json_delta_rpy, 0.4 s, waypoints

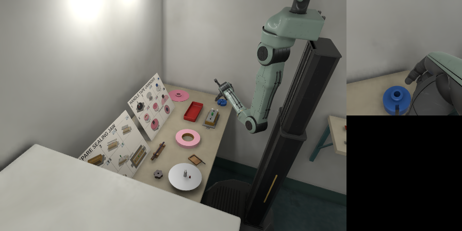R 290 -419 82, 37 -34 -86, -67 -74 0, 59, tips 19 3 149, 19 110 150, 8 52 90, -13 48 80. Camera 220 1140 1052, 22 -76 -61, -95 -30 3

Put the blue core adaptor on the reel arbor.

{"arm": {"position": {"x": -25.2, "y": -12.6, "z": -17.2}, "rotation": {"roll": -1.7, "pitch": -2.0, "yaw": -2.7}, "index": {"index_x": 0.0, "index_y": 0.2, "index_z": -0.2}, "middle": {"middle_x": 0.0, "middle_y": 0.2, "middle_z": -0.6}, "ring": {"ring_x": -0.1, "ring_y": -0.4, "ring_z": -0.6}}}
